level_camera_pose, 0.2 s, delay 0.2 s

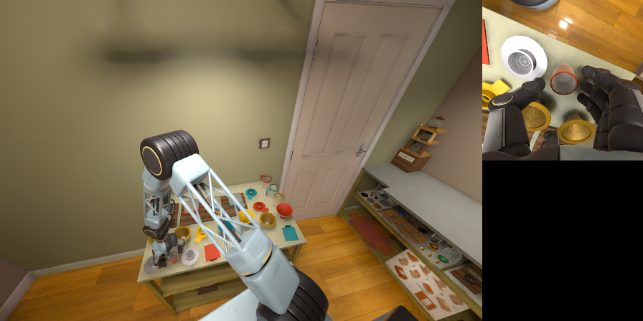R -383 935 424, 0 100 0, -86 0 -52, 65, tips 0 -45 176, 30 43 178, 0 43 178, -30 42 178. Base. Camera 1000, 0 58 82, 100 0 0
R404734356500600500414500448065t500500500i500500500m500500500r500500500 B500500500

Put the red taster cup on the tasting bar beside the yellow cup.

R404738356500600500415500447065
